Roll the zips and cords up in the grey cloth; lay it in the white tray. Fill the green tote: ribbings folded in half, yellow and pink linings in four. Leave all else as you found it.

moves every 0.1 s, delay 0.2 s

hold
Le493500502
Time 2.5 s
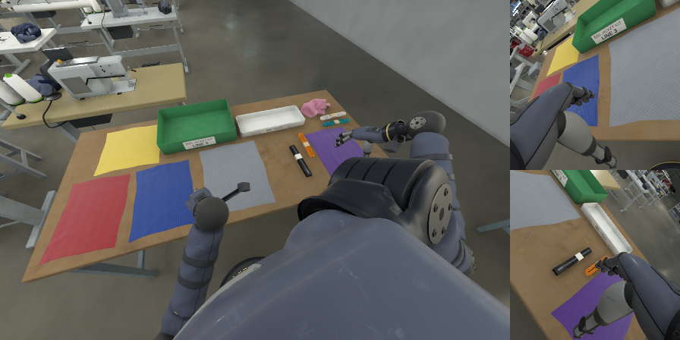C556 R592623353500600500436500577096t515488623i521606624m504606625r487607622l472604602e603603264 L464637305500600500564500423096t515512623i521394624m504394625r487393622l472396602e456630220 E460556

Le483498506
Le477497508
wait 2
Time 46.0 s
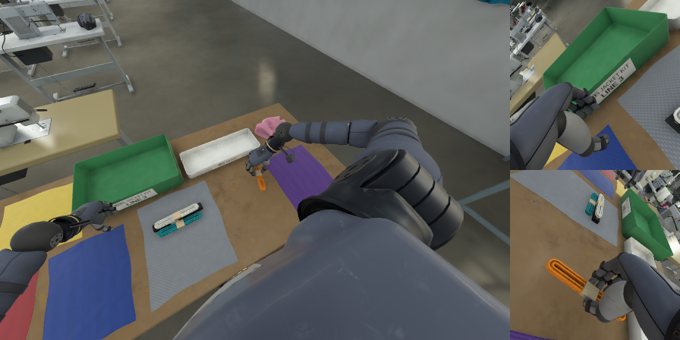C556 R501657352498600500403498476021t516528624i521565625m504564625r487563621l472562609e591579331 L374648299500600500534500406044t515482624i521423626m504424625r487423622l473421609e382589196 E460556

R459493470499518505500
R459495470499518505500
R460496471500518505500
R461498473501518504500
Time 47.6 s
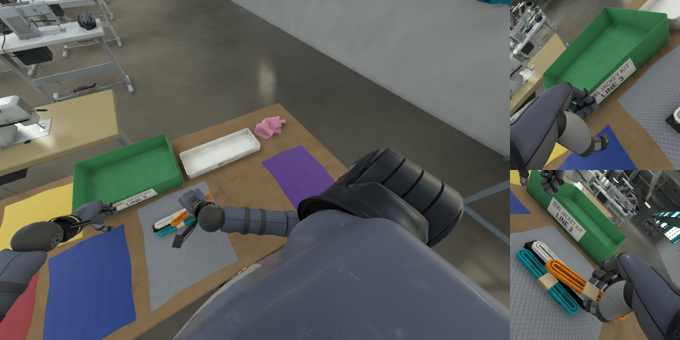C556 R438655309482596519434473570021t515528624i521565625m504564625r487563621l472562609e541631284 L374649299500600500534500406044t515482624i521423626m504424625r487423622l473421609e382589196 E460556

R482517487503507502500
R488517491502504502500
R492514495502503501500e491499500
R497508498e496500505
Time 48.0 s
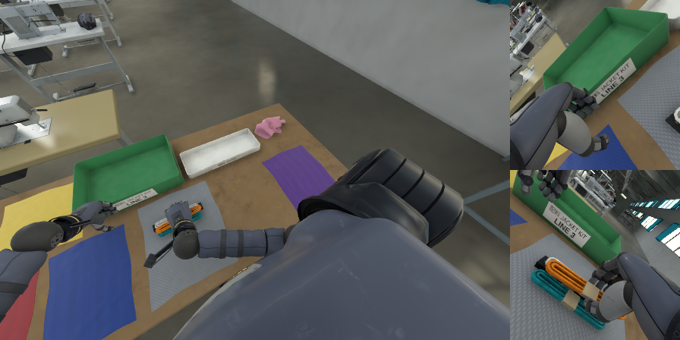C556 R428661303481595527445467577021t515528624i521565625m504564625r487564621l472562609e531631275 L374649299500600500534500406044t515482624i521423626m504424625r487423622l473421609e382589196 E460556

hold
hold
hold
R500502500500503500500e497499501
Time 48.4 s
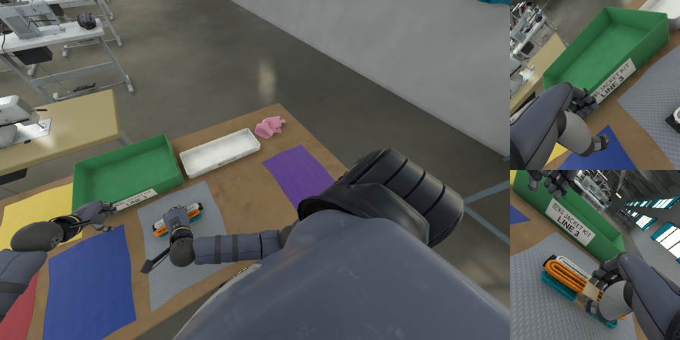C556 R426664302481594528447466578021t515528624i521565625m504564625r487564621l472562609e530631276 L374649299500600500534500406044t515482624i521423626m504424625r487423622l473421609e382589196 E460556

R500503500500505500500e494499502
R500502500e495499505
R500502500500501500500t500508498i499495499m500497499e498499507
Rt500503500i500498500m500499500r500499500e499499505
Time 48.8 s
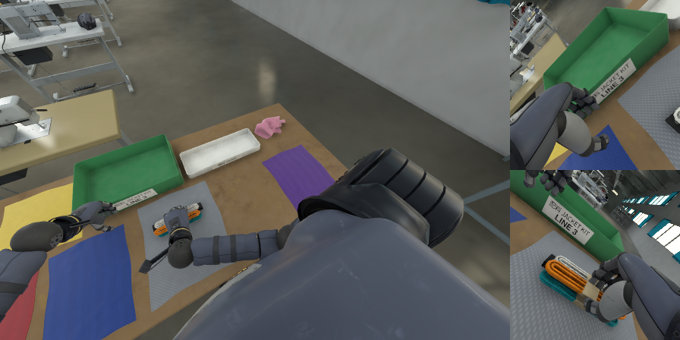C556 R426665302482594529451466580021t515528624i521565625m504564625r487564621l472562609e528631278 L374649299500600500534500406044t515482624i521423626m504424625r487423622l473421609e382589196 E460556

Rt500499500i500501500m500501500r500501500l500501500
Rt500498500i501502500m500503500r500503500l500503500
Rt500498500i500504500m500504500r500504500l500504500
Rt500497500i500505500m500505500r500505500l500505500
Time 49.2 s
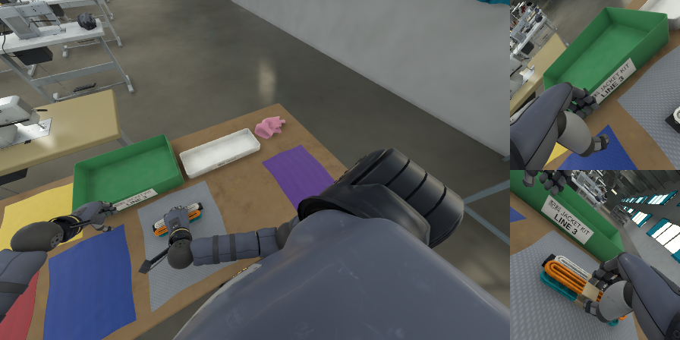C556 R426665302482594530451466580025t515525624i521566625m504565625r487565621l472563609e528631279 L374649299500600500534500406044t515482624i521423626m504424625r487423622l473421609e382589196 E460556

Rt500495500i500506500m500507500r500507500l500511500
Rt500496500i500504500
Rr500504500
Ri500501500
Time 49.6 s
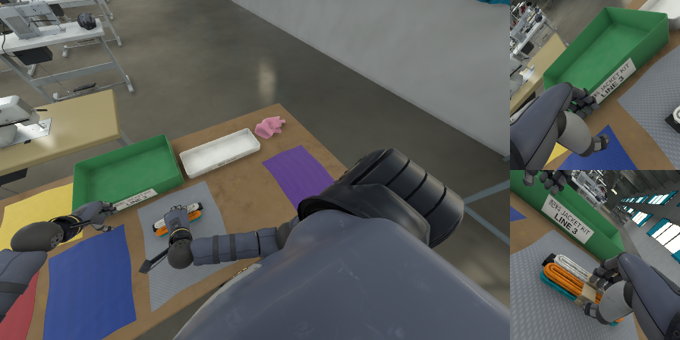C556 R426665302482594529451466580037t515521624i521572625m504573625r487573621l472574609e528631279 L374649299500600500534500406044t515482624i521423626m504424625r487423622l473421609e382589196 E460556

hold
hold
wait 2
R501493500499500500500
R502486502498499499500
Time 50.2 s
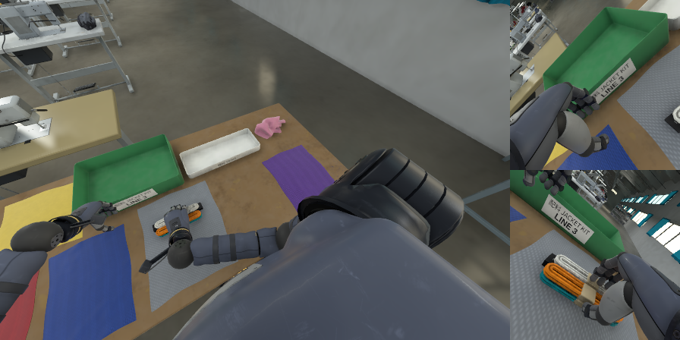C556 R426665302482594529451466580038t514520624i521573625m504574625r487573621l472575609e528631279 L374649299500600500534500406044t515482624i521423626m504424625r487423622l473421609e382589196 E460556

R506481508496497497500
R510479517493496496500
R515482529492496495500
R517487540492496494500e510497531
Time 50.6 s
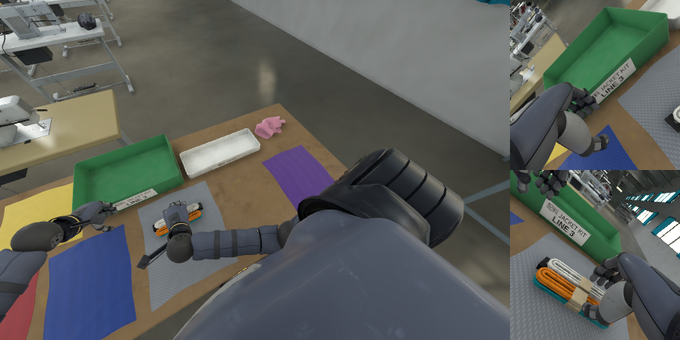C556 R429658305485596523447473580038t515520624i521573625m504574625r487573621l472575609e530631282 L374649299500600500534500406044t515482624i521423626m504424625r487423622l473421609e382589196 E460556

R517491546492496494500e510492544
R516495547492496494500e510488549
R514500544492497494500e509488540
R511504540493497495500e505492523
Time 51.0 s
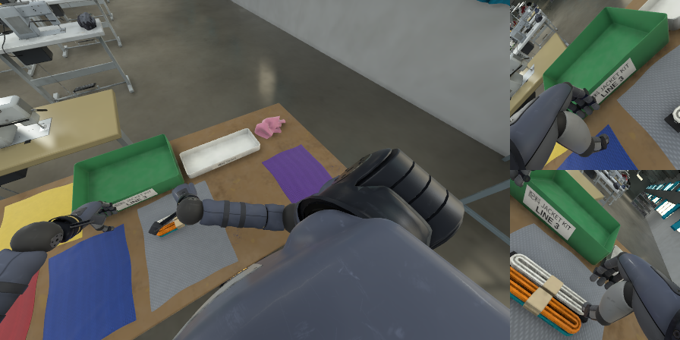C556 R436654323492599511440487579038t515520624i521573625m504574625r487573621l472575609e534628298 L374649299500600500534500406044t515482624i521423626m504424625r487423622l473421609e382589196 E460556

R507507534495498496500e502494513
R505509527496498497500
R503508520497499498500
R502507514498499498500
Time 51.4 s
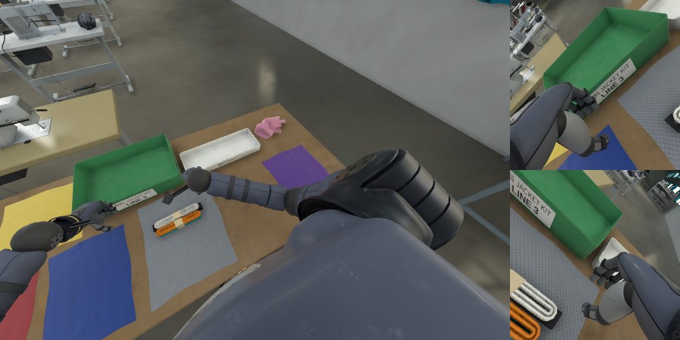C556 R440657338499600501437498577038t515520624i521573625m504574625r487573621l472575609e535624306 L374649299500600500534500406044t515482624i521423626m504424625r487423622l473421609e382589196 E460556

R501504507
R501501502
hold
hold
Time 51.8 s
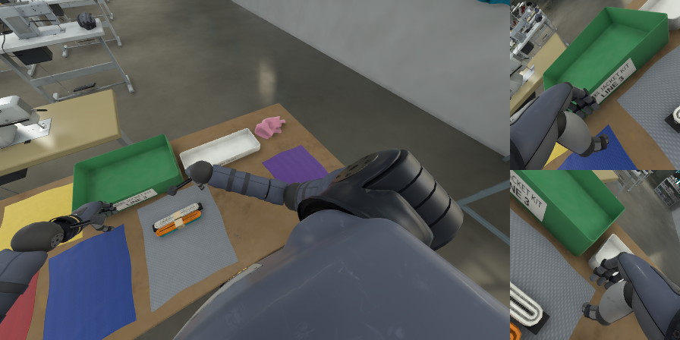C556 R441659341500600500436500577038t515520624i521573625m504574625r487573621l472575609e535624308 L374649299500600500534500406044t515482624i521423626m504424625r487423622l473421609e382589196 E460556

R500501500500501500500t500503500i500497500m500497500r500497500l500497500 L504502505500499500500t500496501i500505500m500504501r500505499l500505500
R499501501500503500500t501504500i500499500m500500501 L509504510501497500500i500506500r500506499
R498502502501504501500t500502500i500498500m500498500l500498500 L513507515501496500500t500496500m500505500l500505500
R498503503501505501500t500504500 L516510519502495501500t500497499m500502499e507512517
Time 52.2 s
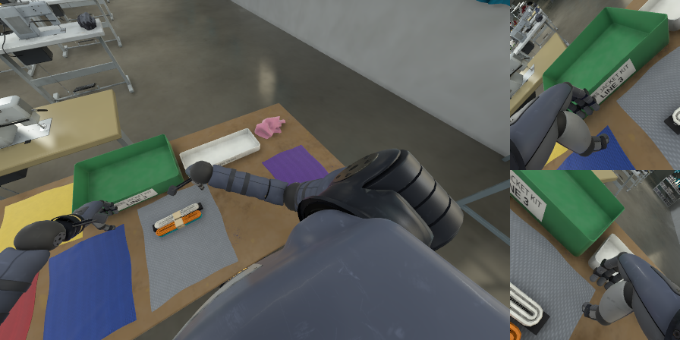C556 R440659341500600500438500579034t515523624i521571625m504572625r487571621l472573609e535624308 L376650302500600501536501407037t515479625i521428626m504427626r488428621l473425609e383591198 E460556

R498505503501506501500t501508498i499496499m500497499 L517514520502494501500t500492498i500504499m500503499
R498508503502507501500t500501500i499500500m500499500 L517518520501493501500t500499500i500502500m500501500l500501500
R498512503502506501500t500497500 L514523519501493500500t500496500i500503500m500502500
R497514503501505501500i500501501e497500500 L512525517501494500500t500503501i500498500m500500501
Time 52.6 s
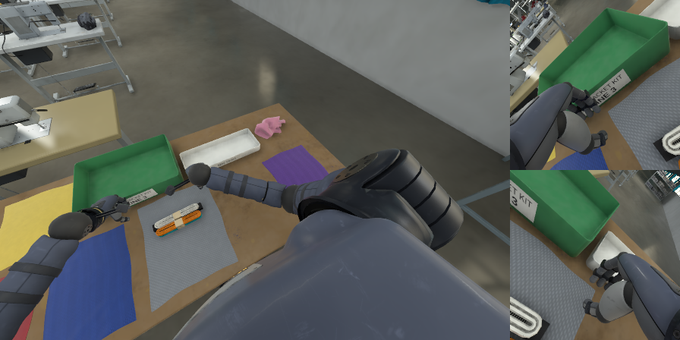C556 R440661343499600502445497583026t515528623i521569625m504570625r487571621l472573609e533625306 L382655309499600503543503410029t515474623i521431625m504430625r488429621l473427609e387597206 E460556

R498514503501504501500e499498506 L507525511501496501500
R499514503501503500500e500498506 L503522506501498501500m500499500
R500512501500502500500e499499502 L501518502t500501500
R499507500 L501513500
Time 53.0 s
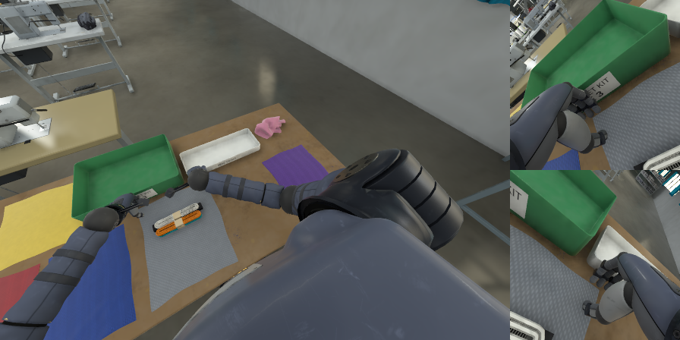C556 R439667344498600504450496587032t515523624i521570626m504571625r487571621l472573609e532624306 L386665314498600504549504413032t515477624i521430625m504430626r488429621l472427609e392603212 E460556

R500504500 L500507500
R500501500
hold
hold
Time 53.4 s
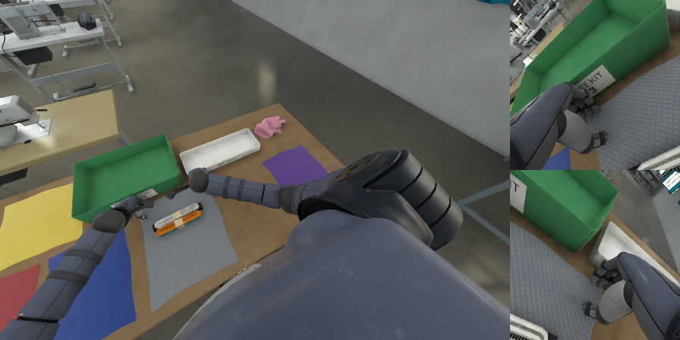C556 R439669344498600503451496587032t515523624i521570626m504571625r487571621l472573609e532624306 L386669315498600504549505413032t515477624i521429625m504429625r488429621l472427609e394605212 E460556

R500501500 L500500500
R500502500 L500502500
R500504500 L500503500
R500504500 L500503500
R500503500
